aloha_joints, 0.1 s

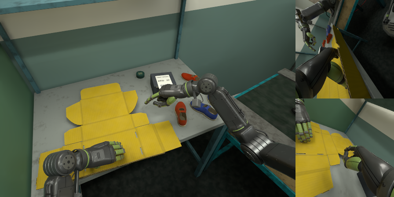R joints 39 16 -17 95 51 -75 -14, 569 -85 101, 16 28 -95, 70 65 31, 0, tips 33 78 95, 29 110 121, 6 40 64, -10 38 59, -22 37 55. L joints 27 33 -15 98 74 -85 -83, 491 191 15, 41 -10 -91, 17 99 -3, 96, tips 15 13 122, 21 -104 125, 4 -106 125, -13 -107 122, -28 -104 102. Torso joints 359. Base. Camera 150 196 657, 63 -33 -71, -46 -89 1
[0.476, 0.571, -0.260, 1.708, 1.299, -1.479, -1.444, 1.00, 0.015, 0.013, 0.122, 0.021, -0.104, 0.125, 0.004, -0.106, 0.125, -0.013, -0.107, 0.122, -0.028, -0.104, 0.102, 0.678, 0.288, -0.303, 1.661, 0.897, -1.315, -0.249, 0.00, 0.033, 0.078, 0.095, 0.029, 0.110, 0.121, 0.006, 0.040, 0.064, -0.010, 0.038, 0.059, -0.022, 0.037, 0.055, 0.359, 0.000, 0.000, 0.000]

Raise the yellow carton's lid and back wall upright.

[0.469, 0.567, -0.275, 1.685, 1.291, -1.480, -1.470, 0.92, 0.019, 0.008, 0.123, 0.027, -0.091, 0.128, 0.004, -0.107, 0.125, -0.013, -0.107, 0.122, -0.028, -0.104, 0.102, 0.678, 0.266, -0.342, 1.629, 0.706, -1.248, -0.160, 0.00, 0.033, 0.078, 0.095, 0.029, 0.110, 0.121, 0.006, 0.040, 0.064, -0.010, 0.037, 0.060, -0.022, 0.037, 0.055, 0.359, 0.000, 0.000, 0.000]
